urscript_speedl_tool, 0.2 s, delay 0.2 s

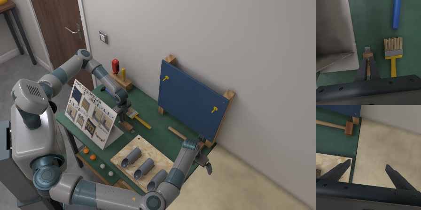R 304 1343 673, 33 94 10, 74 -19 -64, 128. L -157 1545 1109, 0 100 0, 65 0 76, 10. Base. Camera 2423, 4 78 63, 100 -6 0

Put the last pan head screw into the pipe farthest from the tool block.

speedl(in_tool([0.000, 0.000, 0.000, 0.00, 0.00, 0.00]), a=5) # right
rq_move(0) # right
speedl(in_tool([-0.163, 0.015, -0.155, 0.00, 0.00, 0.00]), a=5) # left
rq_move(254) # left
set_base([0.000, 0.000, 0.00])
